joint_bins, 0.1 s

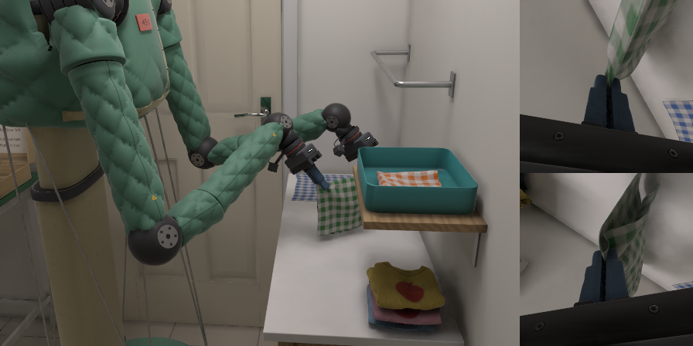R joints 17 18 -54 117 -13 -96 11, 620 -2 947, 62 -16 -77, -48 70 -53, 2. L joints 11 8 -18 106 7 -74 63, 786 112 949, 62 -16 -77, -48 70 -53, 3. Torso joints 914. Base. Camera 585 -1347 1477, -10 93 -34, 99 10 -2

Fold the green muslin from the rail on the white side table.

127 126 125 125 123 129 130 0 124 130 130 128 131 134 127 13 128 128 128 128
